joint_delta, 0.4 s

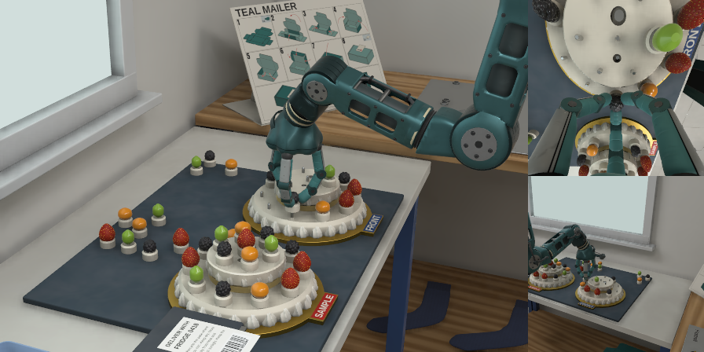R joints -11 2 106 -16 -71 -156, 453 41 92, 1 0 -100, -97 23 0, 17, tips 0 -16 152, 15 9 152, -15 9 152. Torso joints 829. Base. Camera -253 1100 684, 54 -74 -40, -81 -59 1

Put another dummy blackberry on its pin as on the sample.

R500497486498515505486t500508496i489494494m512493494 B500500500
